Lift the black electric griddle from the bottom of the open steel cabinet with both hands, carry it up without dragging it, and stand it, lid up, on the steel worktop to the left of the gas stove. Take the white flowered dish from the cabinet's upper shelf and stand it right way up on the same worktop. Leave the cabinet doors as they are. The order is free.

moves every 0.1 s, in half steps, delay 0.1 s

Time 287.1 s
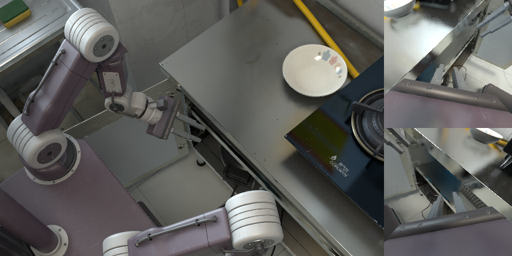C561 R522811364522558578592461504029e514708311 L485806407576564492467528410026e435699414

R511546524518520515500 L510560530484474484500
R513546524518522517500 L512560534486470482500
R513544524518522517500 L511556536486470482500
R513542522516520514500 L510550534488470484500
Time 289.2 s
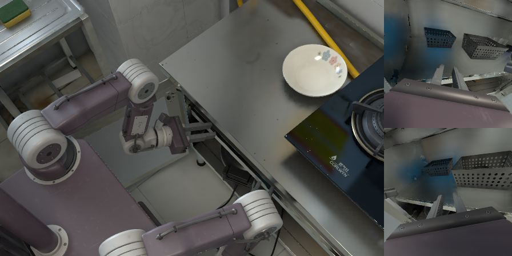C561 R531840378542538583589499455029e517753328 L492840428588538529531501405026e446753420

R498524500e500528500 L500526500e500528500
R500532500e500534500 L500532500e500536500
R500538500e500542500 L500538498e500542500
R498548500e500550500 L498546498e498550500
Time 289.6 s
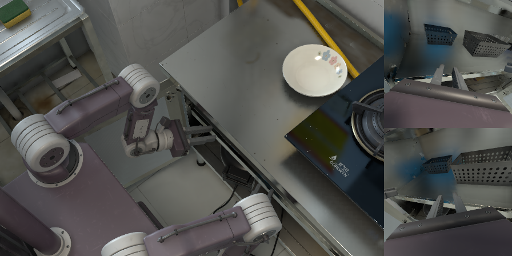C561 R531846379542538583589499455029e517757328 L492846428588538529531501405026e446758420

R498552500e498554500 L498550500e498554500
R498548500e498550500 L498548500e498552500
R500542500e500544500 L500544500e498546500
R500538498e500542500 L500540500e500542500
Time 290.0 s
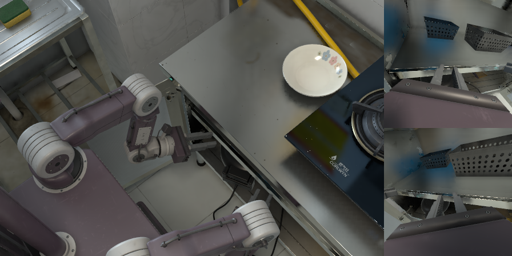C561 R531857379542538583589499455029e517768328 L492857428588538529531501405026e446769420

R498540498e500542500 L498540500e500544500
R498542500e500544500 L498540500e500544500
R500542500e500544500 L500542500e500546500
R500542500e500546500 L500544500e500546500
